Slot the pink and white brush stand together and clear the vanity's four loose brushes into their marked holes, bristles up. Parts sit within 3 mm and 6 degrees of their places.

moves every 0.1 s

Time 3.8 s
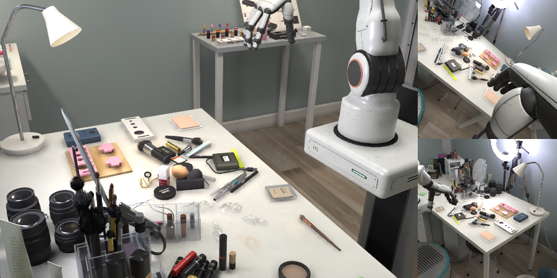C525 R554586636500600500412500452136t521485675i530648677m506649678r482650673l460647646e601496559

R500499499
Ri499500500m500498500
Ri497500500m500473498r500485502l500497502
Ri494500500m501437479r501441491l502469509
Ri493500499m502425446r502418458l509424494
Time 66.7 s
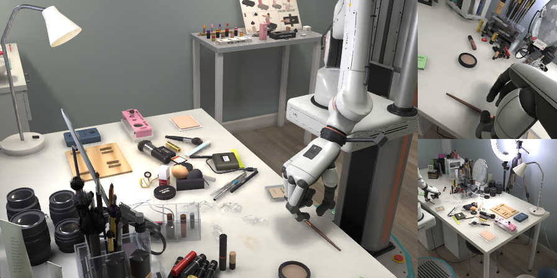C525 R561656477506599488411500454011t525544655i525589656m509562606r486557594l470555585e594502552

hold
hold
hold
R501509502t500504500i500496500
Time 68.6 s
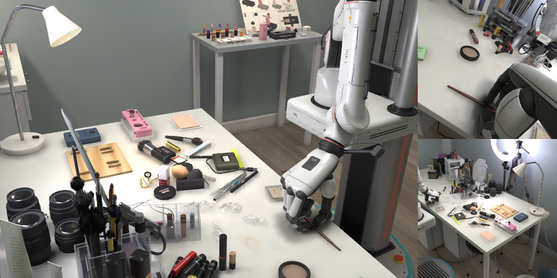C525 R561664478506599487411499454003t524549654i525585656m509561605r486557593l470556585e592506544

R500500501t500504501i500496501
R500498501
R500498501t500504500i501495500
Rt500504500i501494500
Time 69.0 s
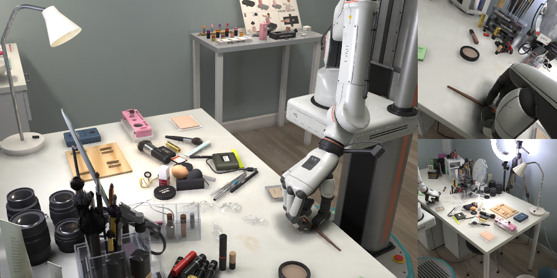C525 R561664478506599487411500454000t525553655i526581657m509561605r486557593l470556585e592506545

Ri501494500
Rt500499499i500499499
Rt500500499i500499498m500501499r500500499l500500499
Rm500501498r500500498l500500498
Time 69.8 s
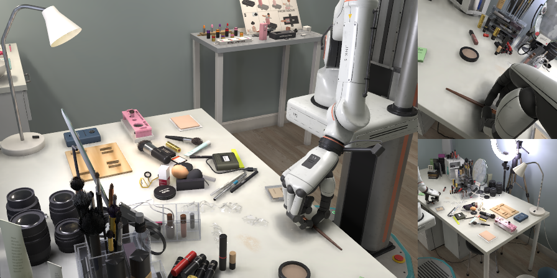C525 R561663478506599487411500454000t524554655i526577657m509562602r486558590l469556582e593505546

R500490501
R500488501
R500486500
R501487501
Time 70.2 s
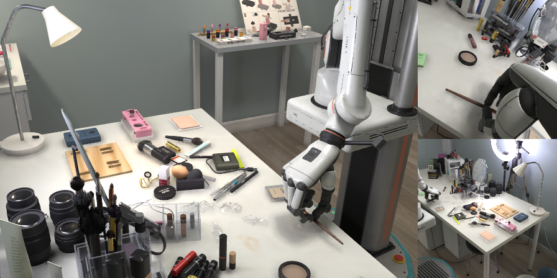C525 R561658478506599487411500454000t524554654i526577657m509562601r486558590l469556582e594503551

R500492501
R500497501
hold
hold
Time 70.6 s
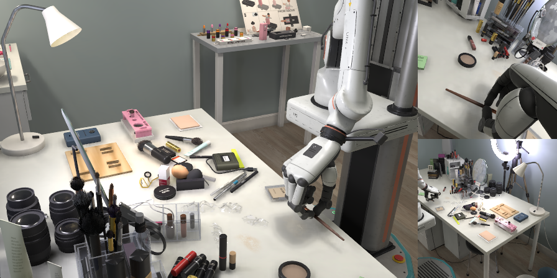C525 R561656478506599487411500454000t524554654i526577657m509562601r486558590l469556582e594501553

R494490504501500500500
R487481508502499501500
R477474516503498502500
R468472523505497503500
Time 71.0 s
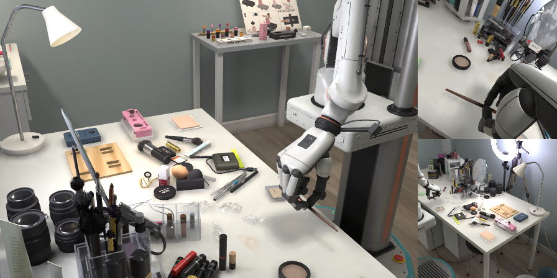C525 R556649482505599490412500452000t524554654i526577657m509562601r486558590l469556582e594498560

R463473527505496504500
R462475529505495504500
R461477531506495504500
R461479533506495505500
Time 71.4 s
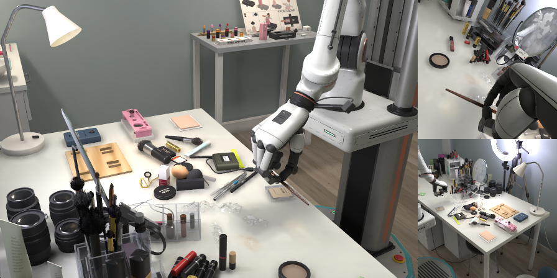C525 R539638494500600498416499446000t524554654i526577657m509562601r486558590l469556582e594494575

R462481535506495505500
R464483535506494506500
R464484536506494506500
R463485537507494506500
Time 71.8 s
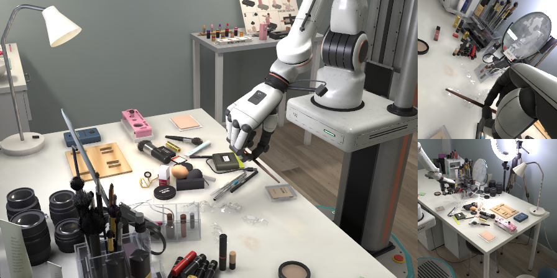C525 R523631510493600506421498439000t524554654i526577657m509562601r486558590l469556582e597492585

R463487538507494506500
R464489538507494507500
R466490539508495507500
R467490540508495506500
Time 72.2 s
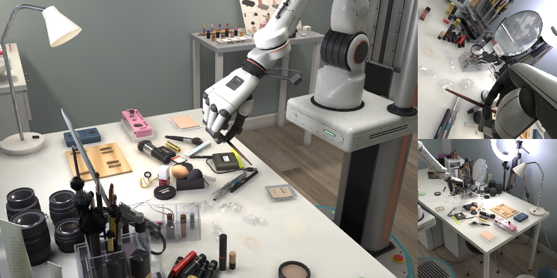C525 R507626527483597515427498432000t524554654i526577657m509562601r486558590l469556582e598492589

R467492542508494506500
R467493543508494506500
R468494543508495506500
R469494544508495506500
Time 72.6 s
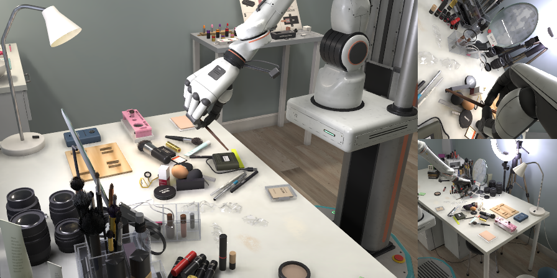C525 R492623546474594523433500426000t524554654i526577657m509562601r486558590l469556582e597492590

R471494545508494506500
R472493545508495507500
R474493545507495508500
R474493546507495508500
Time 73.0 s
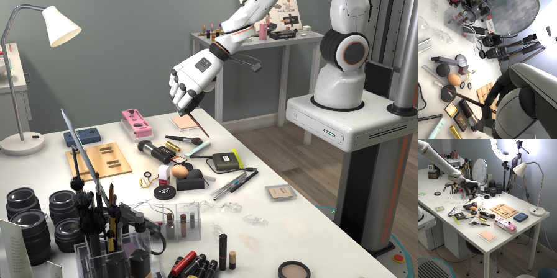C525 R479621566463588530440502420000t524554654i526577657m509562601r486558590l469556582e594492591

R473492547507496509500
R473491546507496509500
R474491547508497510500
R474490547508497511500
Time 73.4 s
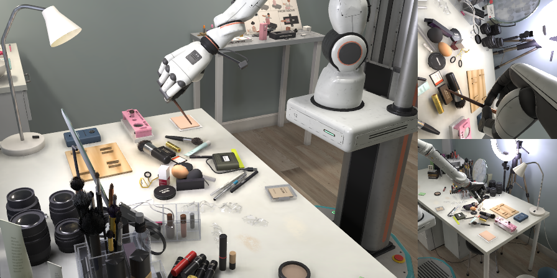C525 R469618584452580535445503417000t524554654i526577657m509562601r486558590l469556582e589493593

R475490546508497511500
R474490546508497511500
R473491545508498512500
R472492544509498513500
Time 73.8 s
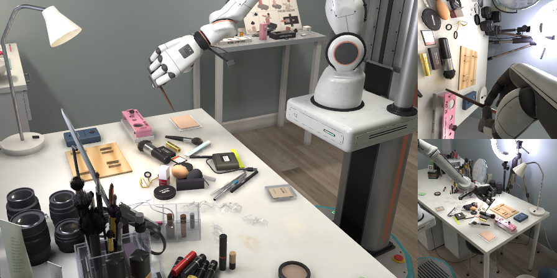C525 R455613607436565541449503414000t524554654i526577657m509562601r486558590l469556582e582494597

R471494543509497513500
R469497542508497514500
R465501539507496515500
R463507535507494516500
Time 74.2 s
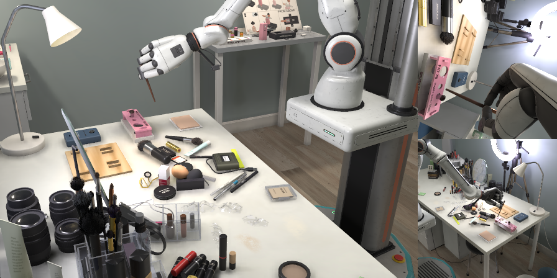C525 R440611626423546544453503412000t524554654i526577657m509562601r486558590l469556582e569499605

R464517528506493516500
R468524520504492516500
R478526511502493512500
R490522502501495507500
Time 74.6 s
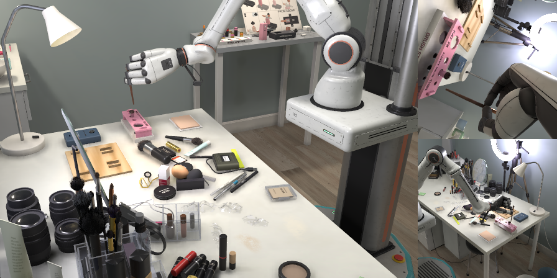C525 R426619635411526537462500408000t524554654i526577657m509562601r486558590l469556582e550514617

R497512498
hold
R501499498
hold
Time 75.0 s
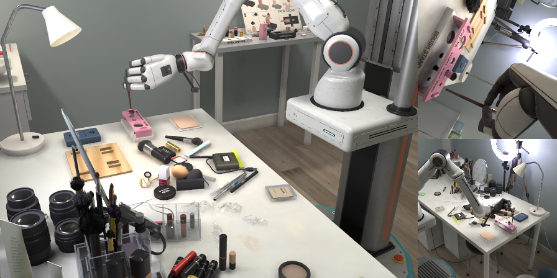C525 R425622635409523535464500407000t524554654i526577657m509562601r486558590l469556582e547517619

hold
hold
R501499499
R502499498
hold
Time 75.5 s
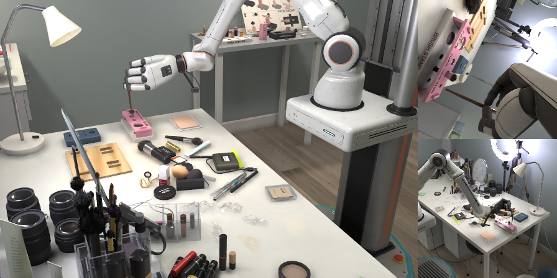C525 R425622635409524535464500407000t524554654i526577657m509562601r486558590l469556582e547517619

hold
hold
R501503499499500503500
R502506499498500506500
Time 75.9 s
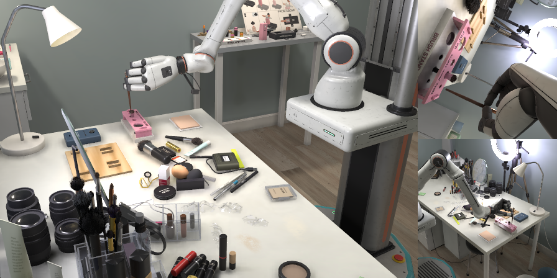C525 R425623634409522535464498407000t524554654i526577657m509562601r486558590l469556582e546518619

R502509499
R501507500500500502500
R501507500
R501508500
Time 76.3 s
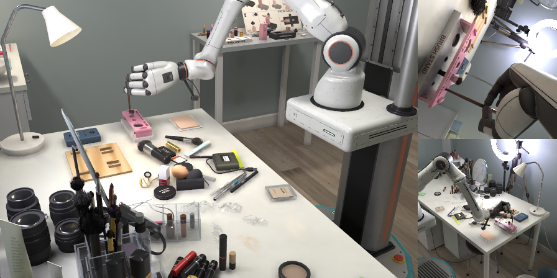C525 R425626635408519535464496407000t524554654i526577657m509562601r486558590l469556582e543521621

R500511500
R500512500
R500510500
R501508500
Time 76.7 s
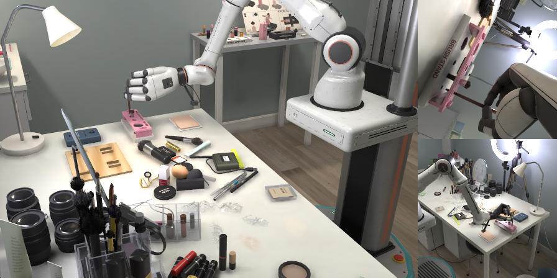C525 R424632635408519535464496407000t524554654i526577657m509562601r486558590l469556582e540525623

hold
hold
R501499499
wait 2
R500500500
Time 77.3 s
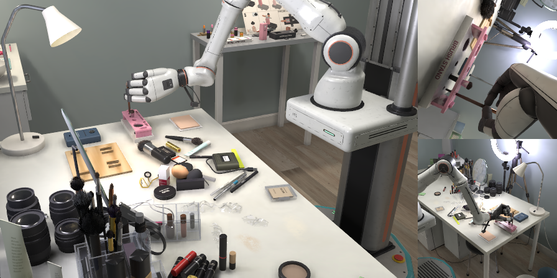C525 R424632635408519535464496407000t524554654i526577657m509562601r486558590l469556582e540526623

R500502500
R500505500
R501507500
R501507499
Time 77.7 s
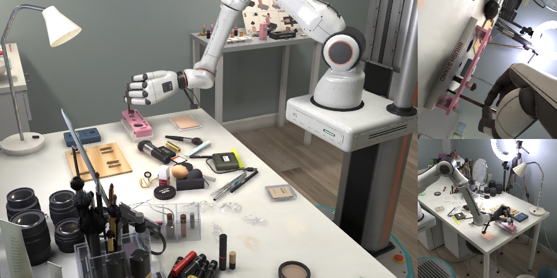C525 R424635635408519535464496407000t524554654i526577657m509562601r486558590l469556582e539528623

R501505499
R501502499
R501500500
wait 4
Rt500499500i500501500
Rt500498500i500502500
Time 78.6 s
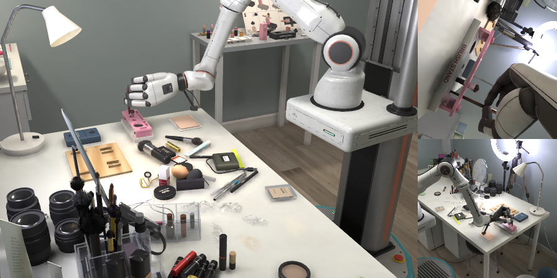C525 R424636635408519535464496407000t524554654i526577657m509562601r486558590l469556582e538529624

Rt500497500i500503500
Rt500494500i499507500m500500501r500500501l500500501
Rt500489501i498511500m500500503r500499502l500500502
Rt500492500i498509500r500500502l501500502
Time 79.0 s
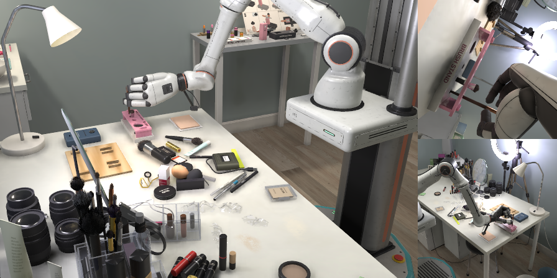C525 R424636635408519535464496407009t524545655i525587657m509562604r486557592l469556583e538529624

Rt500496500i499505500m499500502r500500502
Rl501500501
Rm500500501
Rm500500501
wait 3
R502499499
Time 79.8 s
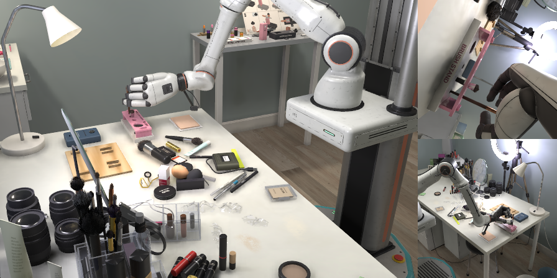C525 R424636635408519535464496407012t524543655i525590657m509562605r486558593l470555584e538529624

R503499499
R505499498
R507499497
R511499496
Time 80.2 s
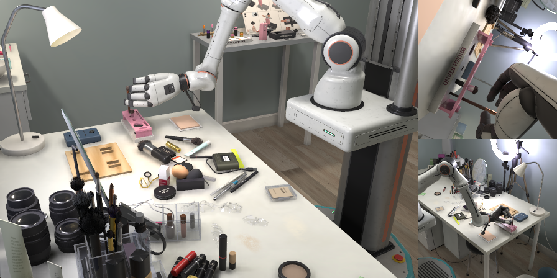C525 R426636634408519535464496407012t524543655i525590657m509562605r486558593l470555584e538528624

R513499495
R513499495
R511498496
R507499498
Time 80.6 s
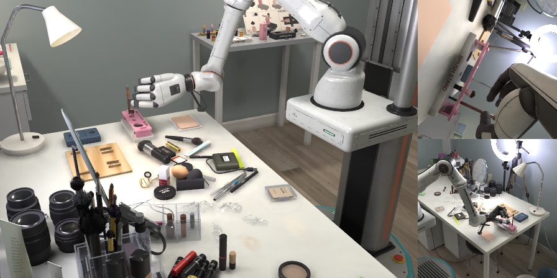C525 R431636632408519535464496407012t524543655i525590657m509562605r486558593l470555584e540526623

hold
hold
hold
R506492498498504499500t500501500i500499500
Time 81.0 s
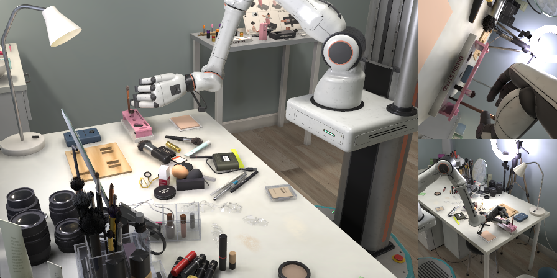C525 R432636632409520535463496407012t524543655i525590657m509562605r486558593l470555584e540526623

R511485497494507498500
R510481498489512498500
R506483502485516498500
R503485502482518498500
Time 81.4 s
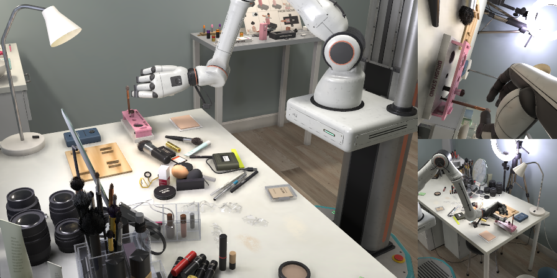C525 R435630633418531548445481418011t524544655i525590657m509562605r486558593l470555584e544519617

R503488501481519498500
R504491498481519499500
R504492497481520501500
R506495495481520502500
